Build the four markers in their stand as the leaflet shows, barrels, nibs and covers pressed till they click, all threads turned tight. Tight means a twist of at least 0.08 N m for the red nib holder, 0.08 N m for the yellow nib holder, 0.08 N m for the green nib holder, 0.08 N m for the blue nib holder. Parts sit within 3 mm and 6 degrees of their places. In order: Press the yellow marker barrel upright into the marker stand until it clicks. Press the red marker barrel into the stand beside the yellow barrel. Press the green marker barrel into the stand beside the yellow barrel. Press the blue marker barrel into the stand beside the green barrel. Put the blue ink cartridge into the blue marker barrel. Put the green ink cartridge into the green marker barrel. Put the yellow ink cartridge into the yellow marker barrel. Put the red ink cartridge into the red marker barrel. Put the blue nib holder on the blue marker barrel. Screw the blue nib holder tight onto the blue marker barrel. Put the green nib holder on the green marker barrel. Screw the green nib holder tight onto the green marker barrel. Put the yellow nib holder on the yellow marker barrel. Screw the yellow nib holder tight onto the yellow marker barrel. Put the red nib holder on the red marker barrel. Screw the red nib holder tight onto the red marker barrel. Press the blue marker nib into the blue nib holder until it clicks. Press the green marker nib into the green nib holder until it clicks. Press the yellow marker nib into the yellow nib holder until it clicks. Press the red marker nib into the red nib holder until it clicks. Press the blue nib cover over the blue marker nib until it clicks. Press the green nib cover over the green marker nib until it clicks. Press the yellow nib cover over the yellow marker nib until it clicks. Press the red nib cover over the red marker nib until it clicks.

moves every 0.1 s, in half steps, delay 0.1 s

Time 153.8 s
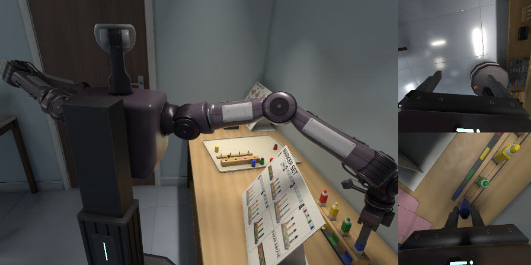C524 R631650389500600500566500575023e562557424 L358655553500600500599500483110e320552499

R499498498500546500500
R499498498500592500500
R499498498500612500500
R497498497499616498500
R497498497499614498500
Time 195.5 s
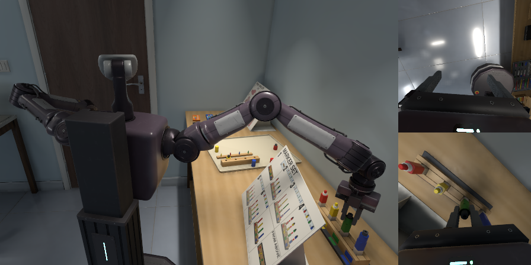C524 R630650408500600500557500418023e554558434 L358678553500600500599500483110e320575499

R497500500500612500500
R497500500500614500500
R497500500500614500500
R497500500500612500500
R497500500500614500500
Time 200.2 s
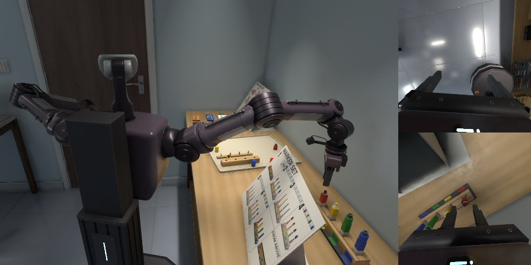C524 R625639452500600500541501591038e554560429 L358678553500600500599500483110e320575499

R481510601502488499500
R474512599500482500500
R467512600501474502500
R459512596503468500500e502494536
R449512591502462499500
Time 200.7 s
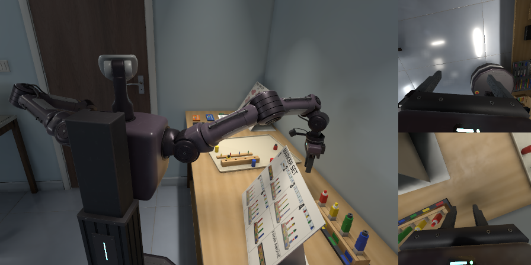C524 R620642477500600499526501596038e556561438 L358678553500600500599500483110e320575499

R440510583502454499500
R434510580501446502500
R428512575501440502500
R419514569500436500500
R416510564502432499500e485482523
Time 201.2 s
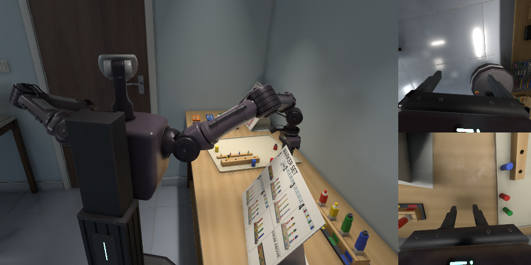C524 R603646501500600499480501598038e555558445 L358678553500600500599500483110e320575499

R413510561503430500500e484480527
R414510560501430502500
R414512560500430500500
R414514560500430500500
R413512559501430502500e494502542
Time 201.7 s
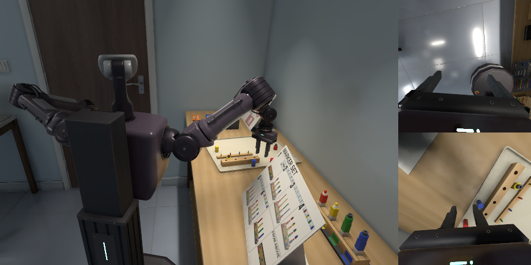C524 R578650521501600499419501559038e550553455 L358678553500600500599500483110e320575499

R413510559501430502500e501514544
R416512559501430502500e499514551
R419512559501432502500e496518556
R421514555500434500500e498524557
R436518545500446500500e496524551
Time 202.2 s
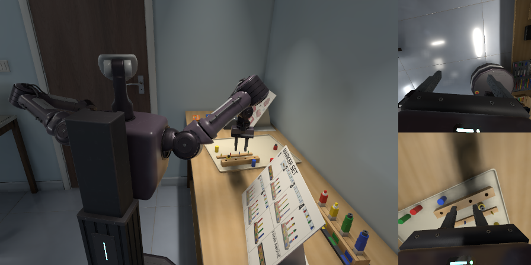C524 R554654538500600500400500496038e549557468 L358678553500600500599500483110e320575499

R452522533501462502500e497522542
R475526516501480502500e505526527
R493528504e509522516
R502524499
R502516496
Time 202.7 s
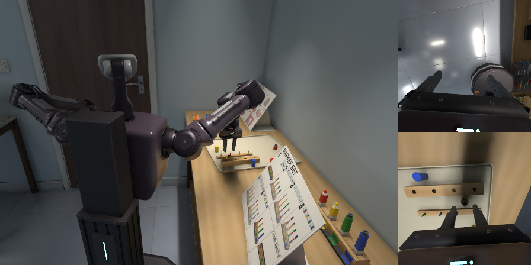C524 R546661544500600500404500472038e550562474 L358678553500600500598500483110e320575498

R500508497
R500506497
hold
hold
hold
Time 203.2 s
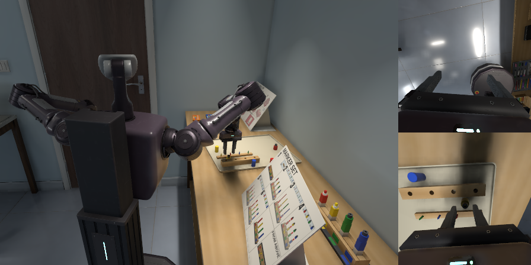C524 R546663544500600500404500472038e551563475 L358678553500600500599500483110e320575498

hold
hold
R503500497
hold
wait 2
R499512496500498500500
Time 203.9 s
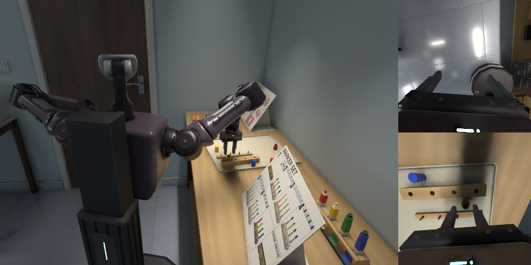C524 R546663544500600500404500472038e551563474 L358678553500600500599500483110e320575498

R498528494
R499538496
R500538497
R500530497
R500518497502500499476
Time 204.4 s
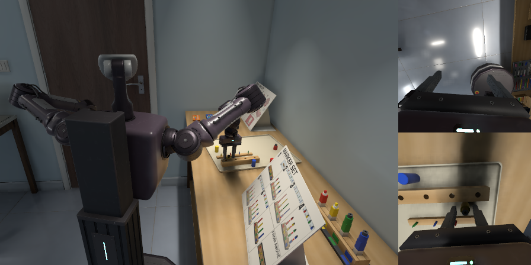C524 R546672544500600499404500471038e552566477 L358678553500600500599500483110e320575498

R500506497
hold
hold
hold
hold
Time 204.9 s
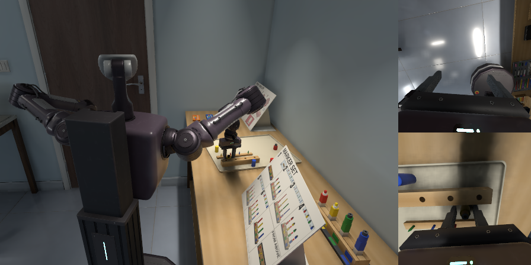C524 R546673543500600500404500471025e552567477 L358678553500600500599500483110e320575498

hold
hold
hold
R499490498
R499478498
R499460498
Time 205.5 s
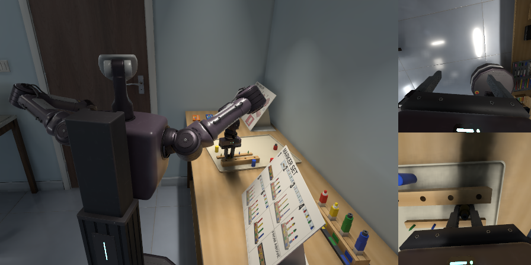C524 R546671544501600500404501471023e552566476 L358678553500600500599500483110e320575498

R502448496
R514446488498492501500
R529450478498482501500
R553460463500468500500
R572472446500456500500
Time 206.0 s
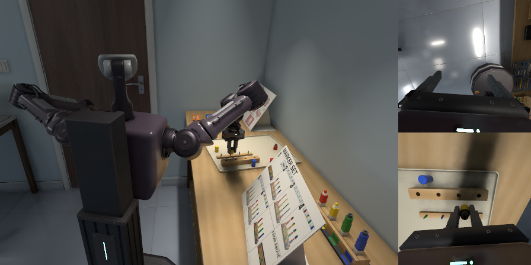C524 R552658539500600500409500458023e552560468 L358678553500600500599500483110e320575498

R583480437500450500500
R587482436500448500500
R589484435500446500500
R589484435499444498500
R587482436500444497500
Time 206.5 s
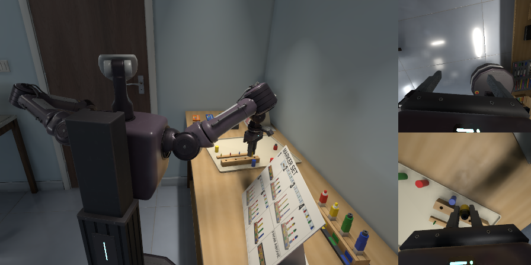C524 R576653522499600500441500419023e555559453 L358678553500600500599500483110e320575499

R587480436500446497500
R586482434500446500500
R586482434500444500500
R585482433499444498500
R582482430499444498500
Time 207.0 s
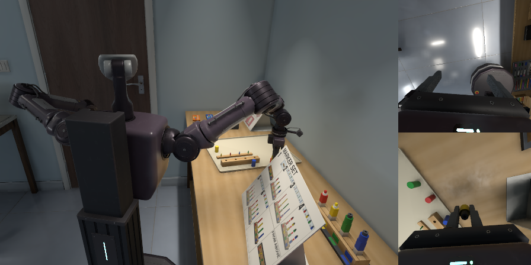C524 R600649504500600500489500401023e553555447 L358678553500600500599500483110e320575499

R574482423500442500500
R569480417502442499500
R561480411502444499500
R553480405499444498500
R545482401499444498500
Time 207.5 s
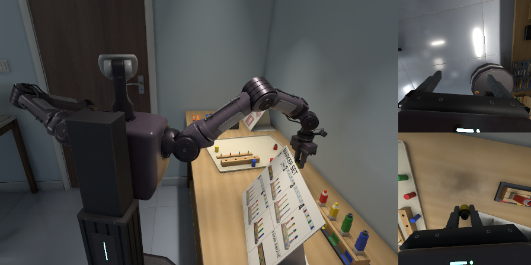C524 R619644480500600500542500409023e550552444 L358678553500600500599500483110e320575499

R535482399500444500500
R525482394500446500500
R518482392500448500500
R515482392500448500500
R514482393500450500500
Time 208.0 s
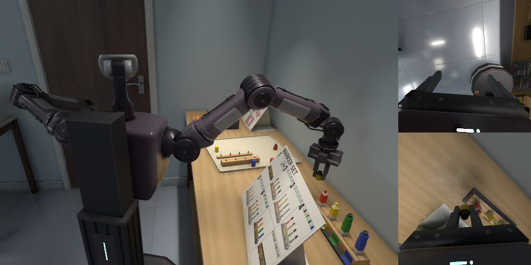C524 R626639451500600500582500442023e547548438 L358678553500600500599500483110e320575499

R512484395500450500500
R512488400499452498500
R511498417499462498500
R506510439500472500500
R502520469
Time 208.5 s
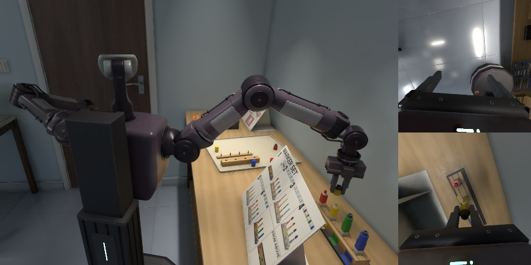C524 R629638428500600500598500478023e547549434 L358678553500600500599500483110e320575499

R499526490500496500500
R499524498
R499516498
R499508498
R497504500
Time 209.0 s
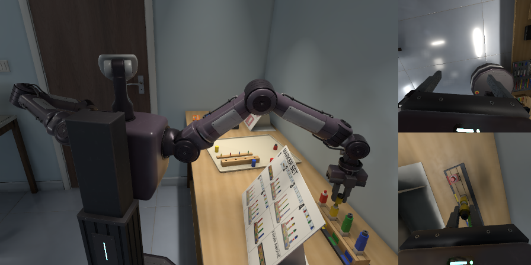C524 R629644426500600500598500480023e548551433 L358678553500600500599500483110e320575499

hold
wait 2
R497498497
hold
R497502500
R497508503
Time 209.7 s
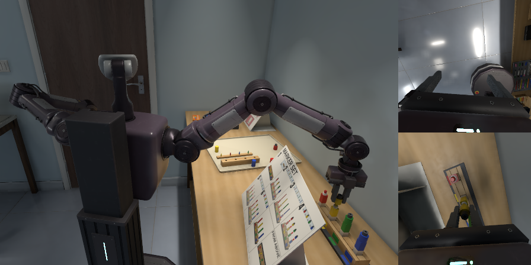C524 R629644426500600500598500480023e548551433 L358678553500600500599500483110e320575499

R498512501
R499512498
R499508498
R497504500
R497504500
